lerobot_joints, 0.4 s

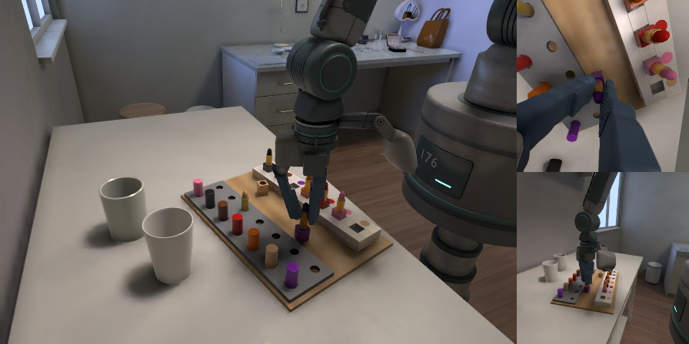R joints -7 43 114 4 24 -62, 512 65 64, -3 3 -100, -90 43 4, 12. Torso joints 248. Base. Camera 765 482 419, -31 -81 -50, -94 34 3
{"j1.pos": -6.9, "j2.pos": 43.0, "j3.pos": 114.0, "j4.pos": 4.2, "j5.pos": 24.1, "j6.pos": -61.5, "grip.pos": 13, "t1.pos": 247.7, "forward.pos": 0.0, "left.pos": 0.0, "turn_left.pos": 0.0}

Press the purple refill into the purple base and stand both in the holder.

{"j1.pos": -6.8, "j2.pos": 45.7, "j3.pos": 113.4, "j4.pos": 4.5, "j5.pos": 22.0, "j6.pos": -61.9, "grip.pos": 0, "t1.pos": 247.6, "forward.pos": 0.1, "left.pos": 0.0, "turn_left.pos": 0.0}
